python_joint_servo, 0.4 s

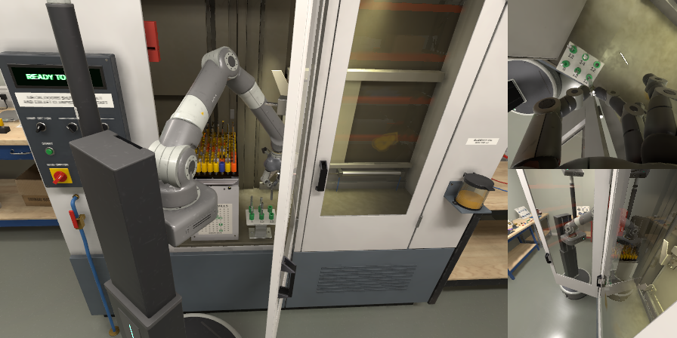R joints -21 53 -29 101 47 42 -37, 641 29 933, 12 14 -98, 94 -34 6, 6, tips 0 -16 175, 30 96 176, 0 13 178, -30 95 177. Torso joints 911. Base. Camera -384 -620 1717, 69 52 -51, 61 -79 3
arm.servo_j([-0.370, 0.922, -0.500, 1.765, 0.815, 0.737, -0.643])
arm.gripper.move(0.006)
arm.move_thumb(0.000, -0.016, 0.175)
arm.move_index(0.030, 0.096, 0.176)
arm.move_middle(0.000, 0.013, 0.178)
arm.move_ring(-0.030, 0.095, 0.177)
torso.move(0.911)
base.move(0.000, 0.000, 0.000)

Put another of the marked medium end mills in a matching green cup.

arm.servo_j([-0.293, 1.036, -0.412, 1.729, 0.937, 0.628, -0.696])
arm.gripper.move(0.000)
arm.move_thumb(0.000, -0.003, 0.170)
arm.move_middle(0.000, -0.007, 0.169)
base.move(0.000, 0.000, -0.001)
